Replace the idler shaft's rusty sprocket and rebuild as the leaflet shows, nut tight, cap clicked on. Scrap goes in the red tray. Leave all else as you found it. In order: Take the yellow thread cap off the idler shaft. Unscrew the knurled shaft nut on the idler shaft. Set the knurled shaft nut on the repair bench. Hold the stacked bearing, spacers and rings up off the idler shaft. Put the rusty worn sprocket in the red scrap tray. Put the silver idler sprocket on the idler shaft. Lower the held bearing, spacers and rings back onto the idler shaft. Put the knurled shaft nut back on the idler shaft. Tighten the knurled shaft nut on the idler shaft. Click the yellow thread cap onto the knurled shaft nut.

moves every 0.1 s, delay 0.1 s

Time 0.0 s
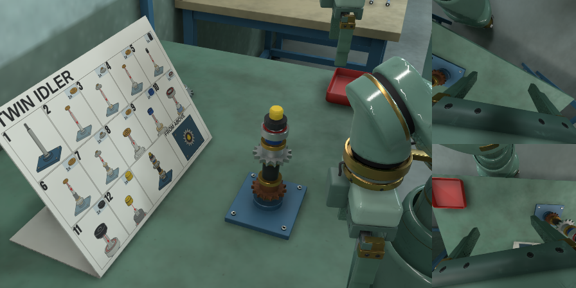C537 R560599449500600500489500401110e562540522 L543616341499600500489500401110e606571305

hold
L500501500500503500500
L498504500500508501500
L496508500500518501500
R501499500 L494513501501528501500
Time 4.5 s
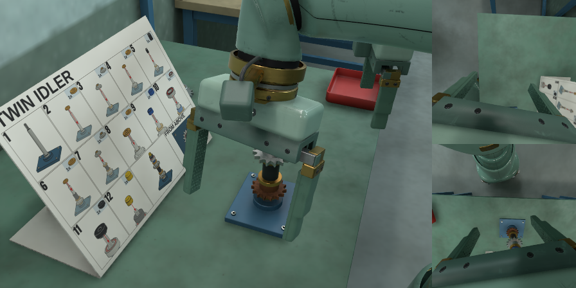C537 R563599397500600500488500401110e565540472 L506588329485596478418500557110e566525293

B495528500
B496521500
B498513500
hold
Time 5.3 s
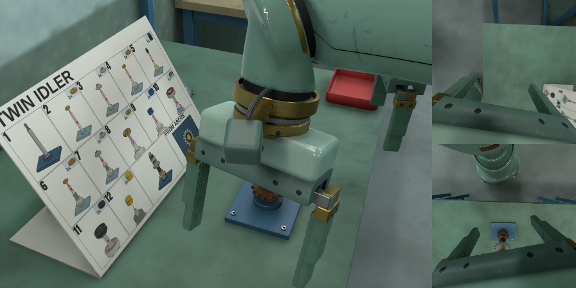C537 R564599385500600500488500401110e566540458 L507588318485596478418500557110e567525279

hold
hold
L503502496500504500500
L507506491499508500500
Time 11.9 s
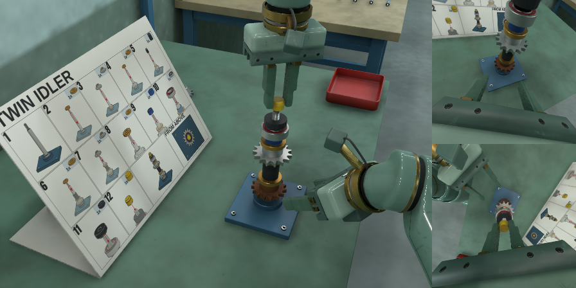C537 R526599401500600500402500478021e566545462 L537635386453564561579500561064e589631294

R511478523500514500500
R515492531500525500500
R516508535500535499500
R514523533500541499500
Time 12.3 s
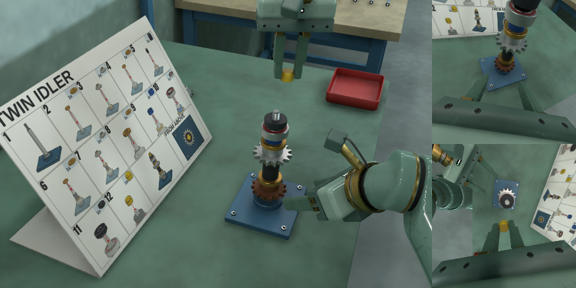C537 R531593412499600500400499507021e571541471 L537635386453564561579500561064e589631294

R513534528501544499500
R511540524501545499500
R510543521500544500500
R509545519500544500500
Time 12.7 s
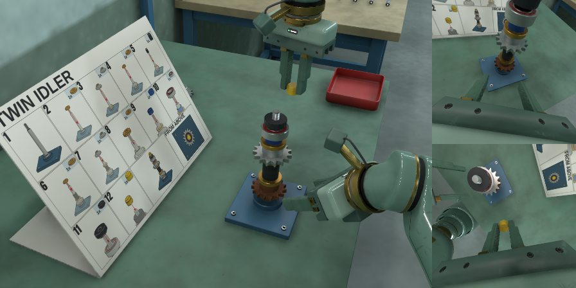C537 R536608424500600500426500567021e576551483 L537635386453564561579500561064e589631294

R508547518501544500500
R508548516501543500500
R507546514500540501500
R506541512500534501500
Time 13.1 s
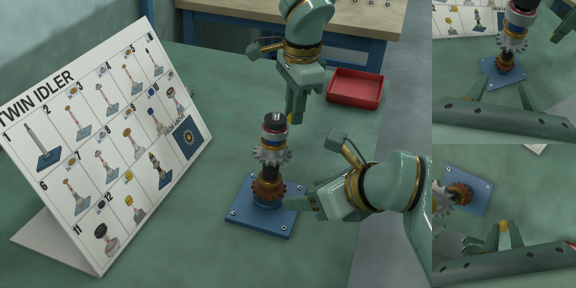C537 R539629431501600500482500598021e580565490 L537635386453564561579500561064e589631294

R505535510500527500500
R504531508501522500500
R503529506501517500500
R502528504500511501500
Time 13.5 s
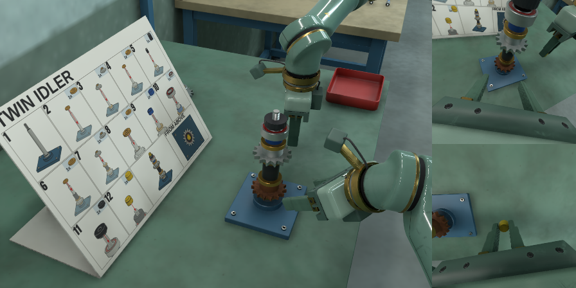C537 R541645435501600500522500598021e584576493 L537635386453564561579500561064e589631294

R502526502500507501500
R501518501
R500510500
R501504500
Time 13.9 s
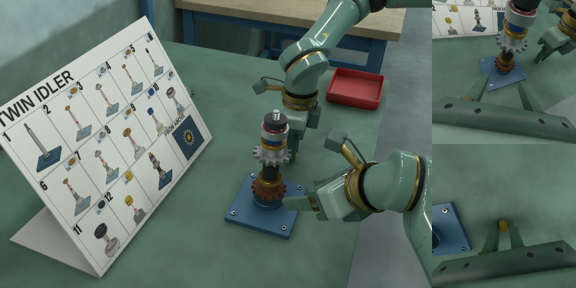C537 R542654436500600500531500595021e585583492 L537635386453564561579500561064e589631294

hold
hold
R501502500500500499523
hold
hold
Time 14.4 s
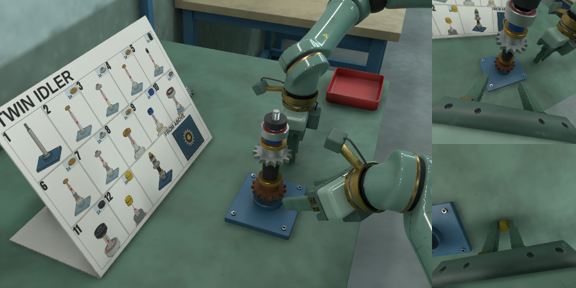C537 R542654436500600500531500595029e585583492 L537635386453564561579500561064e589631294

hold
R500496499
R500490499
R500481499500501500500
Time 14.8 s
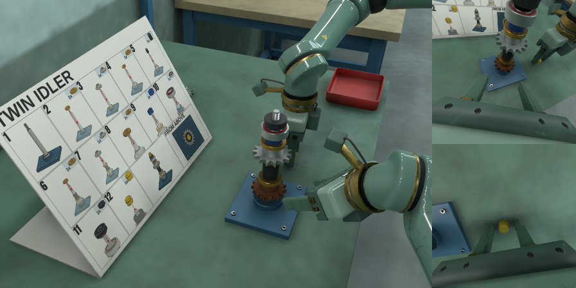C537 R542655436500600500531500595044e585583492 L537635386453564561579500561064e589631294

R500472499500504500500
R499464496500512500512
R496456492500524500500
R495452488500533500500
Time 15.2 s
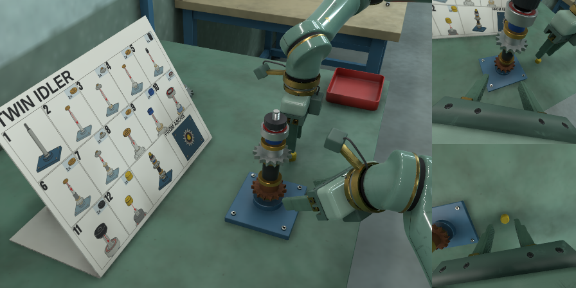C537 R541643435500600500539500592049e585578493 L537635386453564561579500561064e589631294

R494451485500539500500
R493451484500542500500
R493452484500543500500
R493454482500543500500
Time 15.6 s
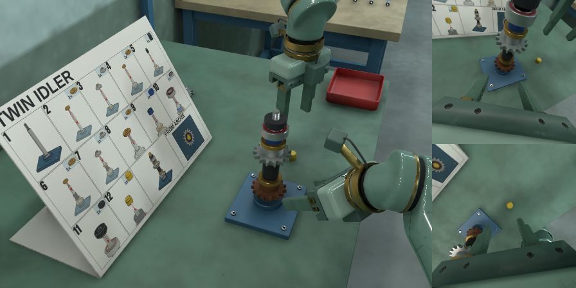C537 R539622430500600500582500557056e580571490 L537635386453564561579500561064e589631294

R492455480500543500500
R491457478500544500500
R490460476499545500500
R488466472499544500500
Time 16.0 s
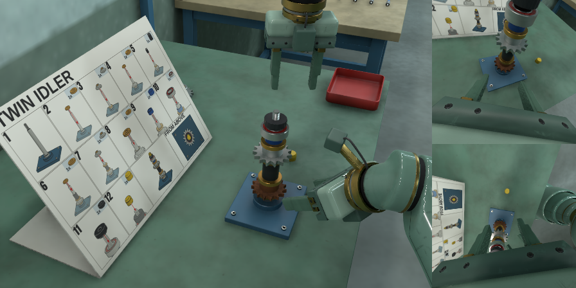C537 R535602421500600500600500494056e573563481 L537635386453564560579500561064e589631294

R486475468500542499500
R486489467500535500500
R487505470500525501500
R490517478500515500500
